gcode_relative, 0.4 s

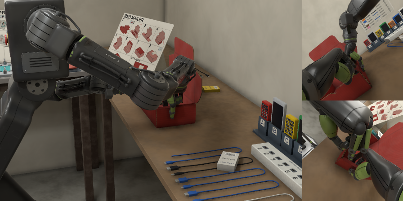R 459 -36 844, 1 -10 -100, 1 100 -9, 3, tips 14 37 123, 22 54 123, 0 55 124, -10 43 56, -22 42 51. L 417 -32 897, 66 -14 -74, -72 15 -67, 0, tips 21 -44 80, 17 -48 125, 6 -44 75, -10 -40 66, -22 -39 59. Base. Camera -49 -1480 1471, 27 90 -35, 96 -29 -1

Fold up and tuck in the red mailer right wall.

T1 G91 G1 X0.0 Y0.0 Z0.0 A0.0 B0.0 C0.0 S0.0
T1 M100 (thumb) 0.4 1.4 -1.5
T1 M100 (index) -0.1 -1.9 -1.0
T1 M100 (middle) 0.9 -0.7 -1.5
T2 G91 G1 X1.5 Y0.2 Z-2.2
